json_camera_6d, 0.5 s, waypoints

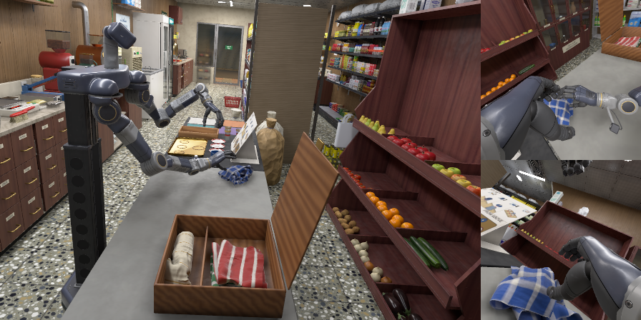R -67 14 1875, 66 38 65, 50 -87 0, 70, tips 15 5 124, 21 89 125, 4 90 125, -12 90 121, -27 88 109. L -166 -199 1879, -17 98 -10, -91 -12 39, 70, tips 14 -4 124, 21 -89 126, 4 -89 126, -12 -90 122, -28 -91 108. Base. Camera 745, 8 -94 -33
{"right": {"position": [-0.067, 0.014, 1.875], "rotation": [-0.563, -0.319, 0.762, 0.498, -0.867, 0.005], "gripper": 0.070, "thumb": [0.015, 0.005, 0.124], "index": [0.021, 0.089, 0.125], "middle": [0.004, 0.090, 0.125], "ring": [-0.012, 0.090, 0.121], "little": [-0.027, 0.088, 0.109]}, "left": {"position": [-0.166, -0.199, 1.879], "rotation": [-0.373, -0.155, -0.915, -0.912, -0.123, 0.392], "gripper": 0.070, "thumb": [0.014, -0.004, 0.124], "index": [0.021, -0.089, 0.126], "middle": [0.004, -0.089, 0.126], "ring": [-0.012, -0.090, 0.122], "little": [-0.028, -0.091, 0.108]}, "base": [0.000, 0.000, 0.000]}

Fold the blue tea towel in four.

{"right": {"position": [-0.065, 0.053, 1.894], "rotation": [-0.563, -0.317, 0.763, 0.661, -0.728, 0.185], "gripper": 0.061, "thumb": [0.015, 0.008, 0.125], "index": [0.021, 0.085, 0.125], "middle": [0.004, 0.085, 0.125], "ring": [-0.012, 0.086, 0.121], "little": [-0.027, 0.086, 0.109]}, "left": {"position": [-0.166, -0.199, 1.879], "rotation": [-0.373, -0.156, -0.915, -0.912, -0.123, 0.392], "gripper": 0.070, "thumb": [0.015, -0.004, 0.124], "index": [0.021, -0.089, 0.126], "middle": [0.004, -0.089, 0.126], "ring": [-0.012, -0.090, 0.122], "little": [-0.028, -0.091, 0.108]}, "base": [0.000, 0.000, 0.000]}
